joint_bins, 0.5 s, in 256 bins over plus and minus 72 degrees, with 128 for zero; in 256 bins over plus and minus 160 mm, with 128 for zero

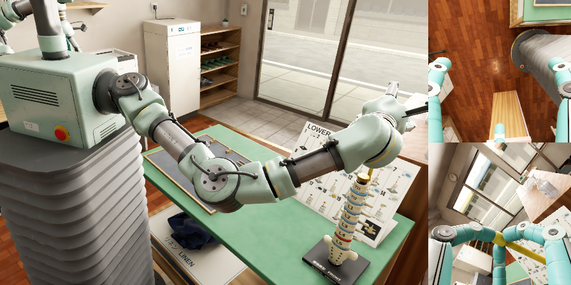R joints 115 127 -73 69 147 -68 138, 163 -834 522, 96 -26 -3, -5 -7 -100, 14, tips 0 -15 132, 13 7 132, -13 7 132. L joints 112 60 -75 122 -120 147 -80, 344 293 454, 0 0 -100, 0 -100 0, 142, tips 0 82 147, 71 -41 147, -71 -41 147. Torso joints 443. Base. Camera -592 -663 778, 82 28 -49, 34 -94 3

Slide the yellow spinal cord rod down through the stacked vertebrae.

150 136 108 126 126 126 112 0 128 128 128 128 128 128 128 128 128 128 128 128 128 128 128 128 255 128 128 128 128 128 128 128 128 128 129 128 128 128
